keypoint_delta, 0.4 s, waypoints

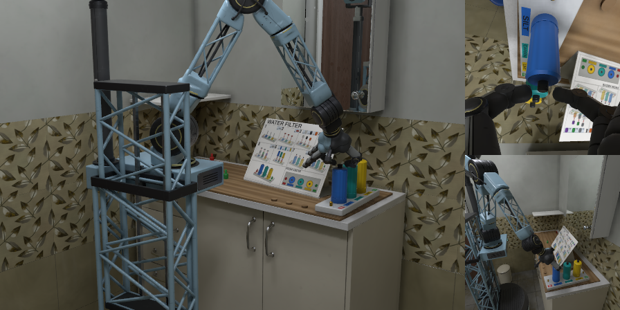R 395 453 1998, 30 78 55, -88 0 48, 29, tips 0 -27 158, 30 125 157, 0 25 160, -30 123 159. Base. Camera 1493, 0 20 98, 100 0 0

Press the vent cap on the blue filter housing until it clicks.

R519473507486524469478524473t500500500i500500501m500501500r500502498 B500500500
